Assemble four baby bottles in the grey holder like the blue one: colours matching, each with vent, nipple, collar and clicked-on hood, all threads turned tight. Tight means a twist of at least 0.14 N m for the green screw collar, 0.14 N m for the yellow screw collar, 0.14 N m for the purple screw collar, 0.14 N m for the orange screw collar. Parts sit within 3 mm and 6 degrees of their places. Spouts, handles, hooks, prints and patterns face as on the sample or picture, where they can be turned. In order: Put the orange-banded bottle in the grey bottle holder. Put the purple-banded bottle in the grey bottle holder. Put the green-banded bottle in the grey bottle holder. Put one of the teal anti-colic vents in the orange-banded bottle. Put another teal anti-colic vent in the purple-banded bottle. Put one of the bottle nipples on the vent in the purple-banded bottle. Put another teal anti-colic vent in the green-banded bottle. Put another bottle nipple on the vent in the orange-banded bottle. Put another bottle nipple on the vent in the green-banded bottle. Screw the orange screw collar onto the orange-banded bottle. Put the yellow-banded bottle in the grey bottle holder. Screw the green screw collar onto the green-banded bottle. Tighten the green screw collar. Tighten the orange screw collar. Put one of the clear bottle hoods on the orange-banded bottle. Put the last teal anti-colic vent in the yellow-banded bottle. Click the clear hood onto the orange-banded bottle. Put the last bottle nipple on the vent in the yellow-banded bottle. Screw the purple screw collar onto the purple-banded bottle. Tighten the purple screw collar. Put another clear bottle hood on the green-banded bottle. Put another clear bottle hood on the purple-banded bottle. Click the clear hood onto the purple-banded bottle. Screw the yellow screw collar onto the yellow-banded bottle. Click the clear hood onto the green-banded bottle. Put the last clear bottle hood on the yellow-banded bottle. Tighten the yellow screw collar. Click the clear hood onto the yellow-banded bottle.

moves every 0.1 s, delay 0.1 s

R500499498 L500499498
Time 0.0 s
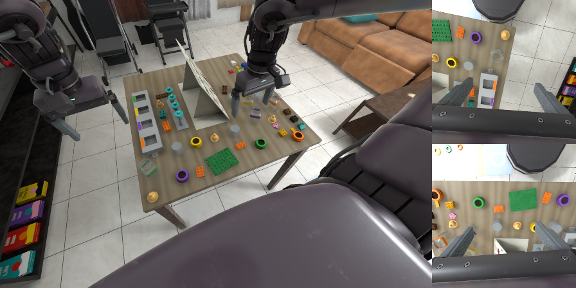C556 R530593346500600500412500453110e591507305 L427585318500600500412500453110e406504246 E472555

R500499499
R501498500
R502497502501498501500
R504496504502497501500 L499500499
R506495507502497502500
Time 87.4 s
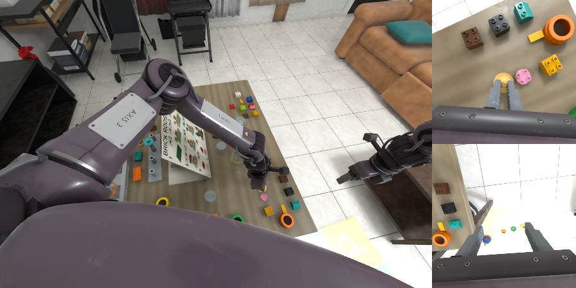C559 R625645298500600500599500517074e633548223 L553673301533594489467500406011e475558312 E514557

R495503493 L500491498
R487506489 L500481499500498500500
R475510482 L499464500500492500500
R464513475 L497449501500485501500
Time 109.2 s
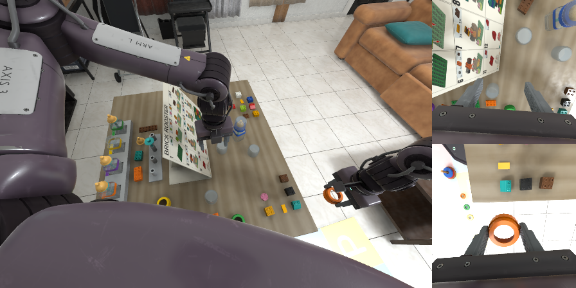C559 R605645284500600500475500597054e635549215 L503631318500600500598500519074e438531313 E514557

L522531447
L522532447
L522532447
L522532447
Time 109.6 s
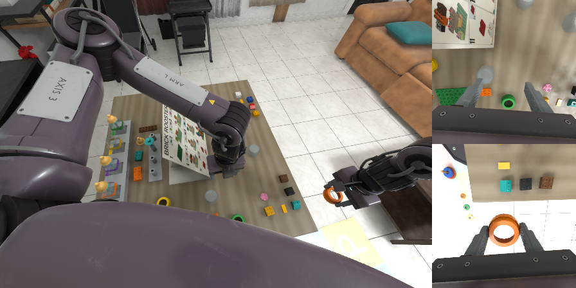C559 R604645284500600500475500597054e635549215 L512645296500600500598500520074e455542317 E514557

L522531448
L521532448
L520535451
L517536457
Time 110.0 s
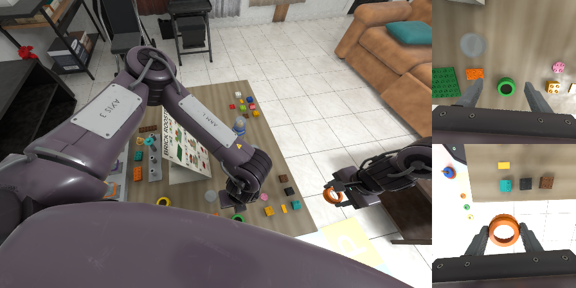C559 R604645283500600500475500597054e635549215 L521660274500600500598500520074e475557313 E514557

L511531471
L505523485
L502512494
L501504498
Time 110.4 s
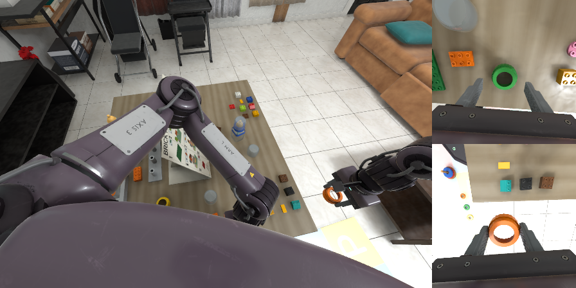C559 R604645284500600500475500597054e634549215 L524669266500600500598500520074e481566309 E514557

hold
hold
L501506498
L501512499
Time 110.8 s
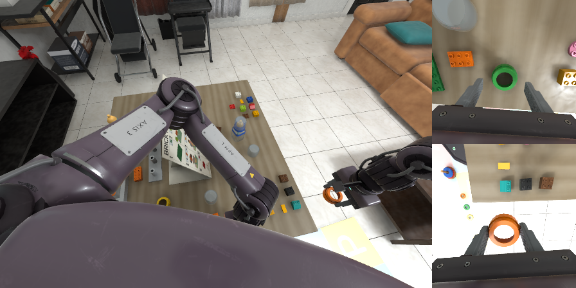C559 R604645284500600500475500597054e635549215 L524670266500600500598500520074e482566309 E514557

L501518499
L501521499
L500518499
L500513498
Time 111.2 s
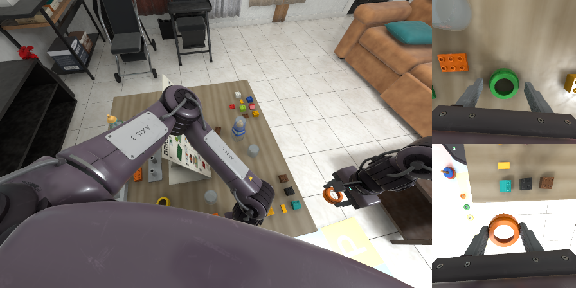C559 R604645284500600500475500597054e634549215 L524678266500600500598500520074e481571307 E514557

L500507498
hold
hold
L501501498501499500475
hold
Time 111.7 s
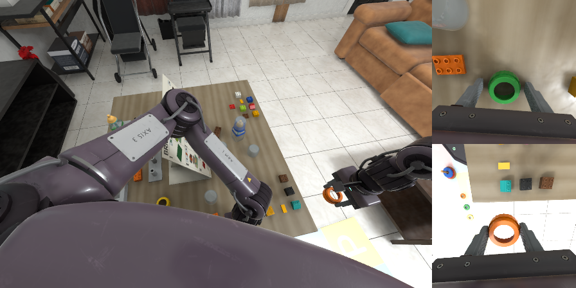C559 R604645284500600500475500597054e635549215 L524680266500600500598500520074e482572307 E514557

L500501498500500501500
hold
hold
hold
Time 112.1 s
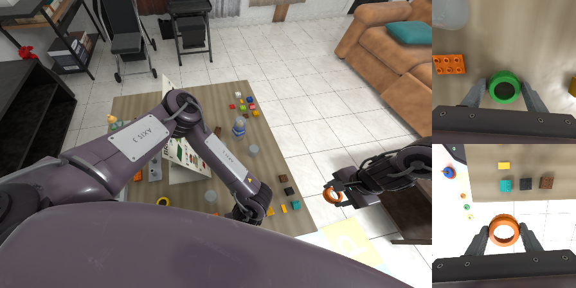C559 R604645284500600500475500597054e635549215 L524680266500600500598500520055e482572307 E514557

hold
hold
L501494498500495500493
L501486498500488500504
L500475499500477500500e480487512
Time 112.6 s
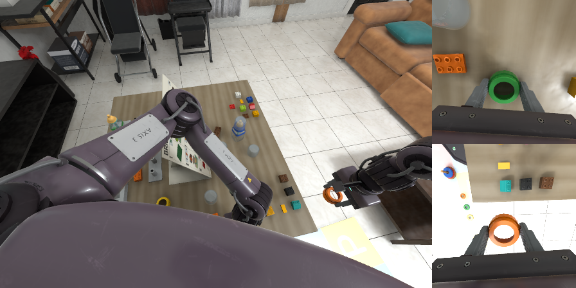C559 R604645284500600500475500597054e634549215 L524677266500600500597500525055e480571308 E514557

L500466498500469501500
L501460497500465501500
L501458498500463501500e483471513
L501459498500463501500e491454511
